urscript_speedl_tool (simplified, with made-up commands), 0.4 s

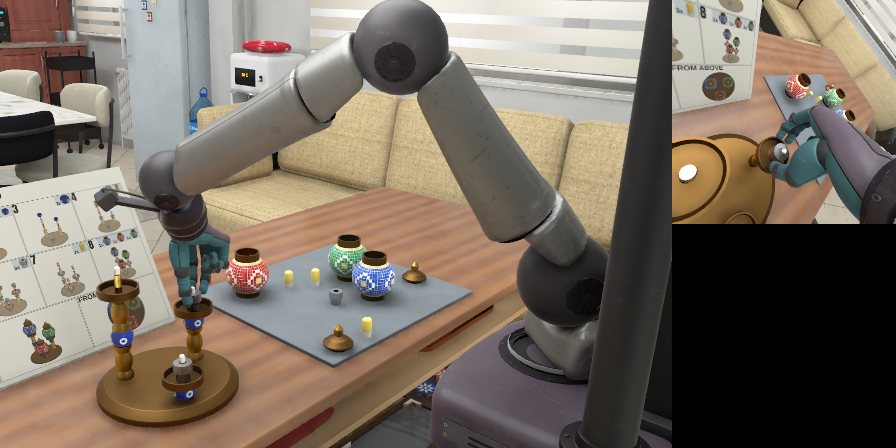R -210 433 962, 0 100 0, 12 0 99, 35, tips 15 22 124, 24 71 125, 6 72 125, -10 41 61, -22 41 55. Base. Camera 566, 1 31 95, 100 -2 0

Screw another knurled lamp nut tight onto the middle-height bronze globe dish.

speedl(in_tool([-0.001, -0.002, 0.003, 0.01, 0.00, -1.74]), a=5)
rq_move(165)
set_thumb([0.000, 0.000, 0.000])
set_index([-0.003, 0.000, 0.000])
set_middle([0.000, -0.003, 0.002])
set_ring([0.000, 0.000, 0.007])
set_little([0.001, -0.002, 0.006])
set_base([0.000, 0.000, 0.000])
